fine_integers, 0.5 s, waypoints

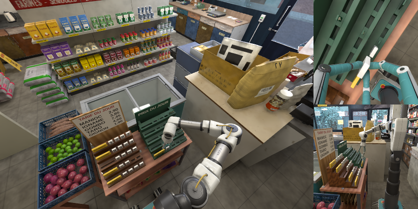R 392 -338 137, 10 0 -100, -100 0 -10, 9, tips 0 -13 200, 7 6 200, -8 6 201. Base. Camera 44 -51 1186, 56 -33 -76, -51 -86 0
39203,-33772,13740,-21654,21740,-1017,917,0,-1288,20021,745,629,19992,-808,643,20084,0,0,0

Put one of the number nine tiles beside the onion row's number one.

38274,-43291,8702,-21718,21799,-920,0,0,459,19386,-341,-663,19363,179,-547,19556,-1,-2,-1
